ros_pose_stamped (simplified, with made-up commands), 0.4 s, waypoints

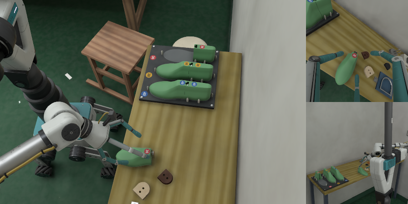R 499 -349 104, 63 -1 -78, -2 -100 0, 101, tips 0 -56 199, 50 29 199, -50 29 200. Base. Camera 650 -704 1025, -10 51 -86, 100 5 -8
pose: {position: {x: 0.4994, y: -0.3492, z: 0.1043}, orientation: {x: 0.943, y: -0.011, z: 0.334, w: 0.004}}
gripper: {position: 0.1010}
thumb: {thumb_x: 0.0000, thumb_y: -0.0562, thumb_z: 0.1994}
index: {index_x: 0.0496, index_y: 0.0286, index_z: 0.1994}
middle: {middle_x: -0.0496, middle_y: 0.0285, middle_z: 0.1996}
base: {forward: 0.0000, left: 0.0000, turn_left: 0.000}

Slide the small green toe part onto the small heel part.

pose: {position: {x: 0.5101, y: -0.3503, z: 0.0570}, orientation: {x: 0.942, y: -0.011, z: 0.334, w: 0.004}}
gripper: {position: 0.0647}
thumb: {thumb_x: 0.0000, thumb_y: -0.0362, thumb_z: 0.1994}
index: {index_x: 0.0329, index_y: 0.0188, index_z: 0.1995}
middle: {middle_x: -0.0333, middle_y: 0.0188, middle_z: 0.1996}
base: {forward: 0.0002, left: -0.0001, turn_left: 0.000}
